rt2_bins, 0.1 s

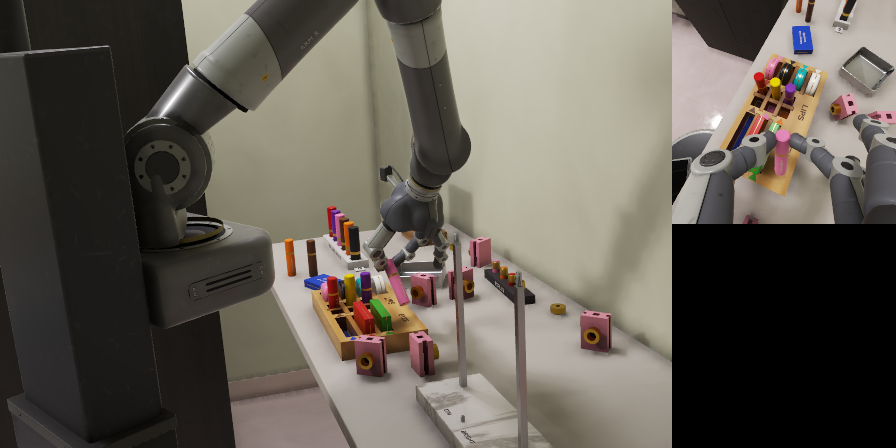R 556 93 150, 9 56 -82, 98 -19 -2, 14, tips 0 -21 175, 30 95 176, 0 16 178, -30 95 176. Base. Camera -485 -940 593, 64 73 -24, 73 -67 -8

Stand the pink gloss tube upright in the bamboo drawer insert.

0 126 135 132 141 125 120 255 128 128 128 128 128 128 128 128 128 128 128 128 128 128 128
